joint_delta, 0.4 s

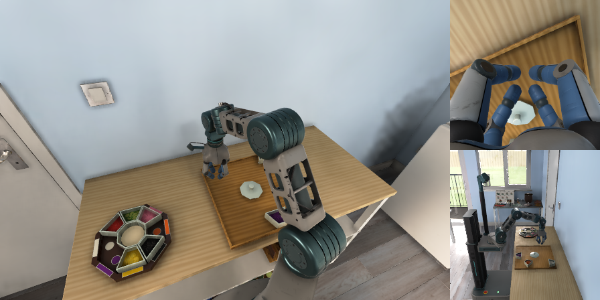R joints 52 -64 31 87 0 62 82, 588 -31 91, 0 0 -100, 37 -93 0, 24, tips 0 -22 157, 21 0 157, 0 21 158, -21 0 157. Torso joints 542. Base. Camera 20 134 723, 71 -26 -65, -34 -94 0

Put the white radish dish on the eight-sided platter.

R536605540432507527630499t500500500i500500500m500501499r499500500 B500500500
